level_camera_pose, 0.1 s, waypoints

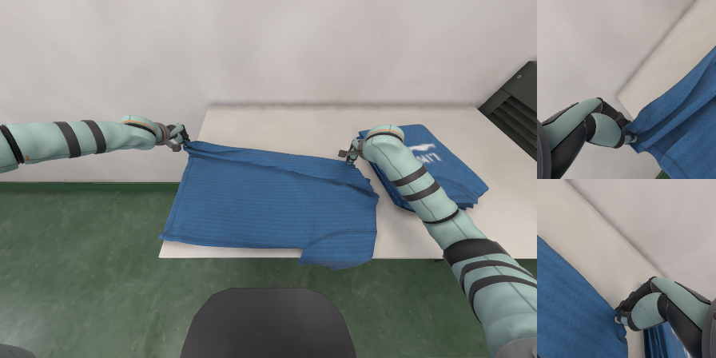R 282 470 410, 1 100 3, 25 -3 97, 0, tips 13 32 105, 18 41 105, 3 39 104. L -300 458 482, 3 98 19, -13 19 -97, 0, tips 13 -35 105, 19 -44 106, 3 -38 105. Base. Head 0 45. Camera 518, 0 82 58, 100 0 0
R571617353501600503525497597000t500500500i500500500m500500500 L425615370503598519487519403000t500500500i500500500m500500500 B500500500 E500500

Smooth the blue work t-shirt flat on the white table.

R571610358501600507520493598001t506542471i495470480m502487491 L425610375503598518487518403000t507458470i495531481m502515490 B501500500 E500499
